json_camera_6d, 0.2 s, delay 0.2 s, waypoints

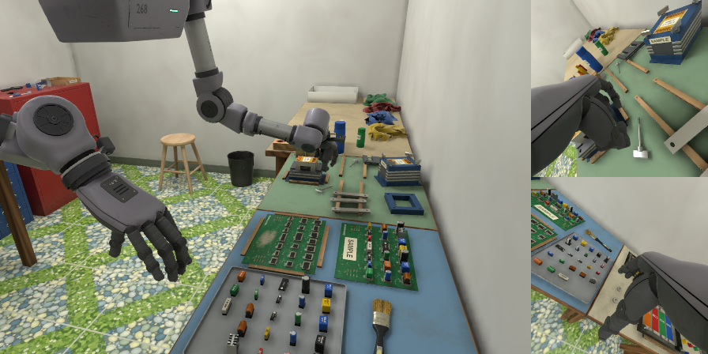R -178 119 528, 2 92 39, 96 9 -26, 96, tips 15 -12 123, 26 105 124, 5 106 125, -16 106 122, -40 102 103. L 220 -28 1223, 3 91 42, -43 39 -81, 14, tips 16 -26 108, 23 -66 108, 5 -44 73, -11 -40 65, -27 -38 59. Base. Camera 1316, -2 -92 -40
{"right": {"position": [-0.178, 0.119, 0.528], "rotation": [0.271, -0.384, 0.883, 0.962, 0.092, -0.256], "gripper": 0.096, "thumb": [0.015, -0.012, 0.123], "index": [0.026, 0.105, 0.124], "middle": [0.005, 0.106, 0.125], "ring": [-0.016, 0.106, 0.122], "little": [-0.040, 0.102, 0.103]}, "left": {"position": [0.220, -0.028, 1.223], "rotation": [0.901, 0.154, -0.406, -0.433, 0.393, -0.811], "gripper": 0.014, "thumb": [0.016, -0.026, 0.108], "index": [0.023, -0.066, 0.108], "middle": [0.005, -0.044, 0.073], "ring": [-0.011, -0.040, 0.065], "little": [-0.027, -0.038, 0.059]}, "base": [0.000, 0.000, 0.000]}

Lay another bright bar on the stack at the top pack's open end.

{"right": {"position": [-0.178, 0.119, 0.528], "rotation": [0.273, -0.382, 0.883, 0.962, 0.095, -0.256], "gripper": 0.096, "thumb": [0.015, -0.012, 0.123], "index": [0.026, 0.105, 0.124], "middle": [0.005, 0.106, 0.125], "ring": [-0.016, 0.106, 0.122], "little": [-0.040, 0.102, 0.103]}, "left": {"position": [0.221, -0.028, 1.223], "rotation": [0.899, 0.155, -0.409, -0.436, 0.392, -0.810], "gripper": 0.016, "thumb": [0.016, -0.025, 0.109], "index": [0.023, -0.069, 0.110], "middle": [0.005, -0.044, 0.074], "ring": [-0.011, -0.040, 0.065], "little": [-0.027, -0.037, 0.059]}, "base": [0.039, -0.017, 0.002]}
